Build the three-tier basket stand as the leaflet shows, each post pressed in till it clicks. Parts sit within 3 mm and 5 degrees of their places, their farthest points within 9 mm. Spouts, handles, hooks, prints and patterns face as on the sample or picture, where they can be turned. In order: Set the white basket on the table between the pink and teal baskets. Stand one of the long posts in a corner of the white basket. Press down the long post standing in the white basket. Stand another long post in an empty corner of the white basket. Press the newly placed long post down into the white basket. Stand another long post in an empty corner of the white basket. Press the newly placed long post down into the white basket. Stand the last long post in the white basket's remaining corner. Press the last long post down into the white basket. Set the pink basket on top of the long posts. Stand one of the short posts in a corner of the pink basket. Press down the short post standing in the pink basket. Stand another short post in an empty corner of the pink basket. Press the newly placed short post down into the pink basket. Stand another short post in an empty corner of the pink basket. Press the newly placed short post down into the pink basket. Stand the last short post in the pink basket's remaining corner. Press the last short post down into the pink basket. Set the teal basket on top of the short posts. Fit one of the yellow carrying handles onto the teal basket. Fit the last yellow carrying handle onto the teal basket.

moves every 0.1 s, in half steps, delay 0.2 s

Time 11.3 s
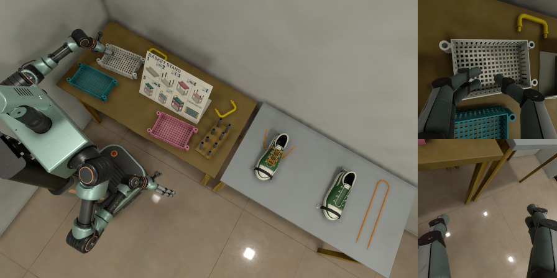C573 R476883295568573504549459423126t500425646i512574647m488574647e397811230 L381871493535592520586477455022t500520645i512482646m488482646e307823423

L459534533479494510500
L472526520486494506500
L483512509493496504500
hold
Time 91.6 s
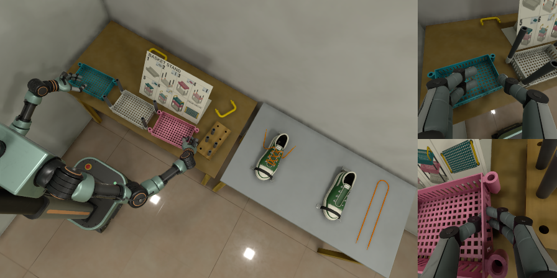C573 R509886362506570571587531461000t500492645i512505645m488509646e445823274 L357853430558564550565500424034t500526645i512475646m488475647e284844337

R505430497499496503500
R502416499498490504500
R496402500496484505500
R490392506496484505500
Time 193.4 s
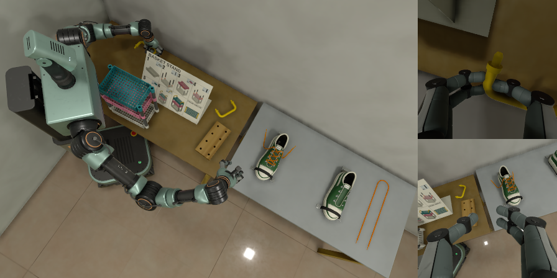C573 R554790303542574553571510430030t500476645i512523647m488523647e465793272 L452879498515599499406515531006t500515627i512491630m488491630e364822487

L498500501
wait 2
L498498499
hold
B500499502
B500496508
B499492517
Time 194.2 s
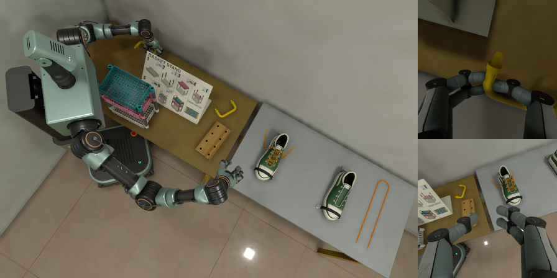C573 R554790303541574553571510430030t500476645i512523647m488523647e465793272 L451879499515599499406515531006t500515627i512491630m488491630e364822486

B499488527
B498483536
B498479544
B498477551
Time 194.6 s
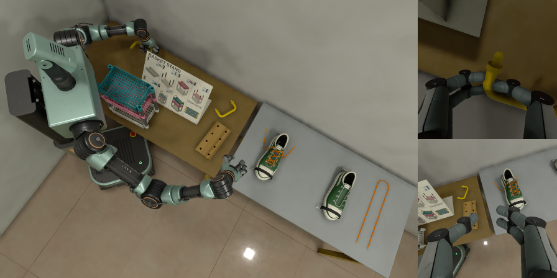C573 R560790313537574556576510436030t500476645i512523647m488523647e473793274 L442879499515599500404515523006t500515627i512491630m488491630e356822480

B499474558
B499471564
B498469568
B498467573
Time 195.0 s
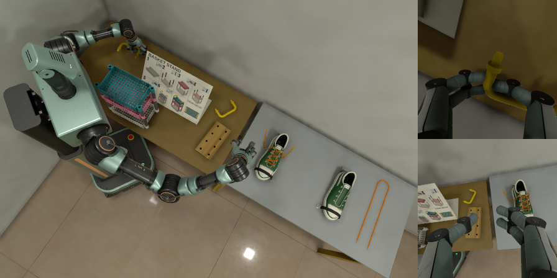C573 R570790335527574561586510451030t500476645i512523647m488523647e492793282 L421879498515599503401515506006t500515627i512491630m488491630e340822464

B498465577
B499464579
B499463580
B498463579
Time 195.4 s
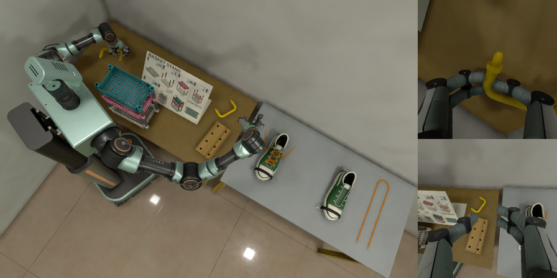C573 R577790366512574566596510472030t500476645i512523647m488523647e513793297 L394879490514599506403515483006t500515627i512491630m488491630e323822439

L500498500501500501500 B498464579
L499498498 B499465578
B499466575
B498468569
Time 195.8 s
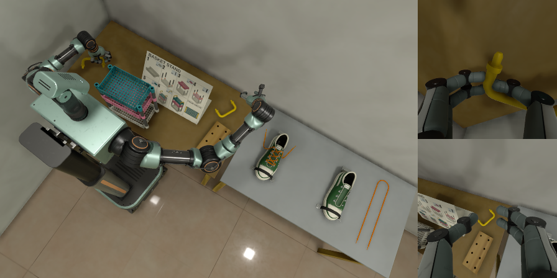C573 R576790400495574567599510496030t500476645i512523647m488523647e531793318 L369879476511599510410514460006t500515627i512491630m488491630e313823409

B498471565
B498474558
B498477551
B499480544
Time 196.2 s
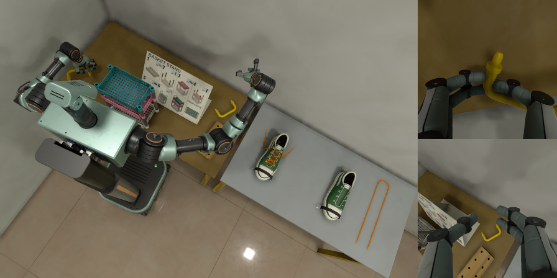C573 R569791429481574564598510518030t500476645i512523647m488523647e541793337 L350879459509599512420514441006t500515627i512491630m488491630e309823383

B499483537
B499487528
B499491519
B499496509
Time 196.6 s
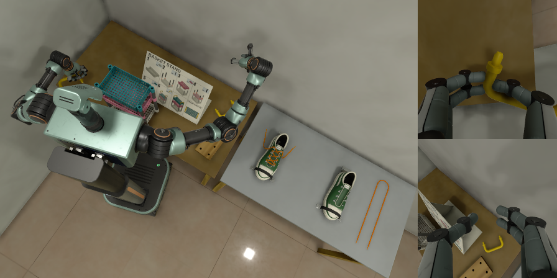C573 R564791442475574562596510527030t500476645i512523647m488523647e546793349 L343879450508599513426514434006t500515627i512491630m488491630e310823368

hold
hold
hold
hold
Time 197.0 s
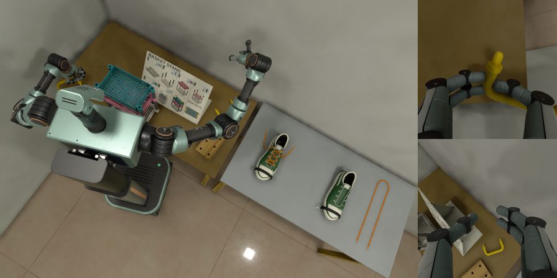C573 R562790443474574562595510529030t500476645i512523647m488523647e546793351 L342879448508599513428514433006t500515627i512491630m488491630e310823366

hold
hold
hold
L500498498
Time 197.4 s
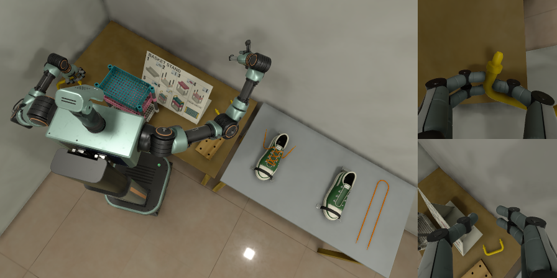C573 R562790443474574562595510529030t500476645i512523647m488523647e546793351 L342879449507599513428514433006t500515627i512491630m488491630e310823366

L503494497499508496500
L509488496498516490500
L515482494497524486500
L519478493498530484500
L521474493498534482500
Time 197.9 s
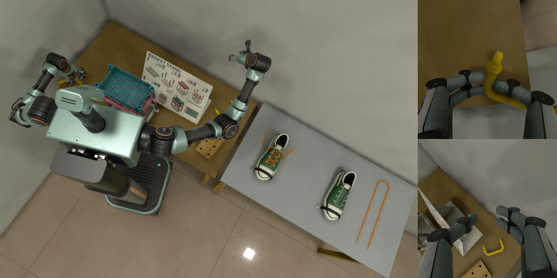C573 R562790443474574562595510529030t500476645i512523647m488523647e546793351 L344877448515598510422518441006t500515627i512491630m488491630e308821367

L521470493497534480500
L523466492499534480500
L524462490501534479500
L522460488501532479500
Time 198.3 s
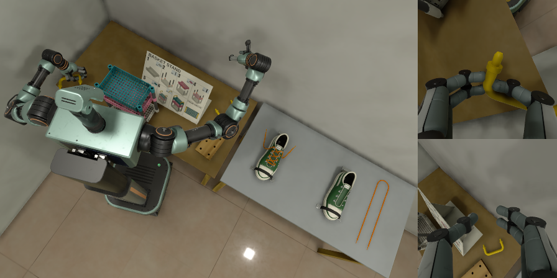C573 R562790443474574562595510529030t500476645i512523647m488523647e546793351 L349871446531595503412529462006t500515627i512491630m488491630e305817369

L522456488501530479500
L524454488503530479500
L524452488505532478500t500484491i500514493m500514491
L525448485505532478500
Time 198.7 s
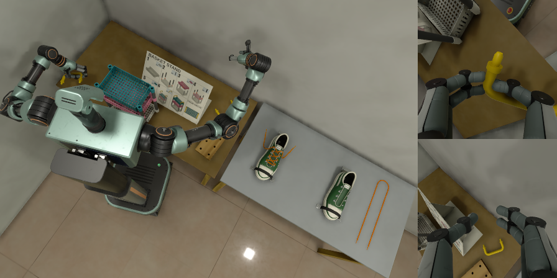C573 R562790443474574562595510529030t500476645i512523647m488523647e546793351 L355861444545589495412544484006t500515627i512491630m488491630e302812372

L525446483507530478500
L525444483506530476500
L525442483508530475500
L524444482508528475500
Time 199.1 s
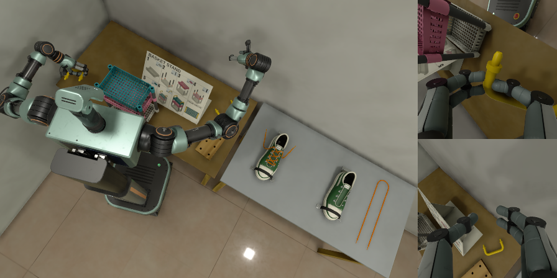C573 R562790443474574562595510529030t500476645i512523647m488523647e546793351 L361850441558581487419559507006t500514628i512491631m488491630e300808374

L524442480510526475500
L524442480510526475500
L522444480510526475500
L524442480512526472500
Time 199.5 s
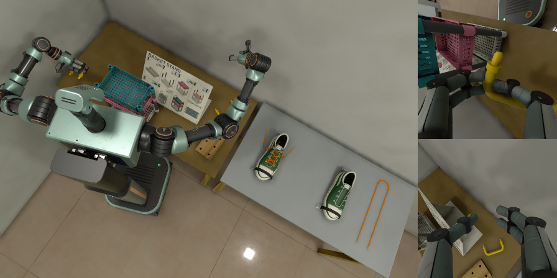C573 R562790443474574562595510529030t500476645i512523647m488523647e546793351 L367837437568570479435571527006t500514628i512491631m488491630e298804375

L524444480514524472500
L523446478514524472500
L521448478514524472500
L521450478514522472500
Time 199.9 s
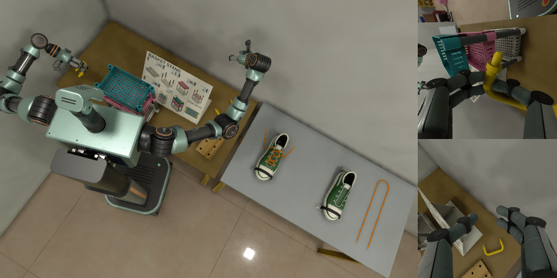C573 R562790443474574562595510529030t500476645i512523647m488523647e546793351 L373823432578556471461579546006t500514628i512491631m488491630e297802377

L521450476516520471500
L521454476516520471500
L518458475515520469500
L518460475515518467500i500514491
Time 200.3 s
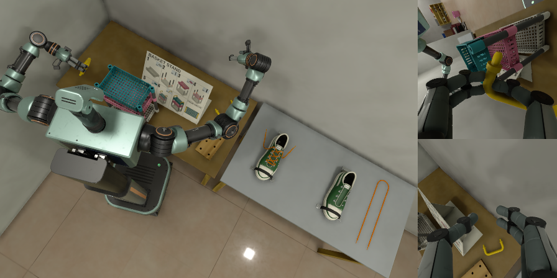C573 R562790443474574562595510529030t500476645i512523647m488523647e546793351 L377814428582544464483579558006t500514628i512491631m488491630e297801377

L518464475515516469500
L518470475517516469500
L518474475517514469500
L518478473516514467500
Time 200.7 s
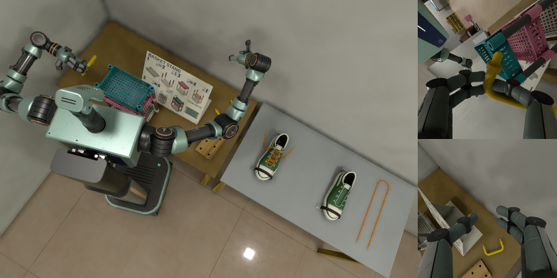C573 R562790443474574562595510529030t500476645i512523647m488523647e546793351 L382806423586529458509573568006t500514628i512491631m488491630e298803377

L516482473516514467500
L514488474516512467500
L514492474516510467500
L514500474516510467500
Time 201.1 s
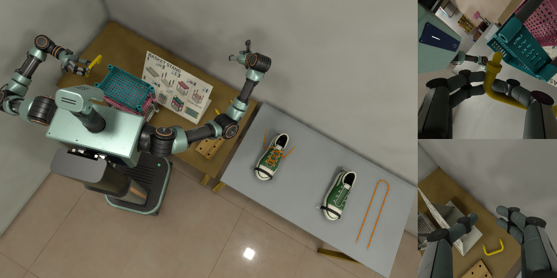C573 R562790443474574562595510529030t500476645i512523647m488523647e546793351 L386802418587513452533558574006t500514628i512491631m488491630e301809375

L514504474516510467500
L512508474517508469500
L511510477516506471500
L508508482513504476500
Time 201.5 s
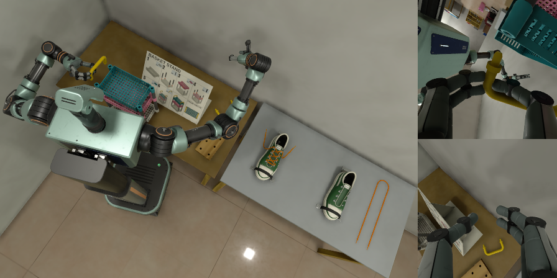C573 R562790443474574562595510529030t500476645i512523647m488523647e546793351 L389803412584498446550538578006t500514628i512491631m488491630e307817372

L507504486508504484500
L502500491504502493500
hold
hold
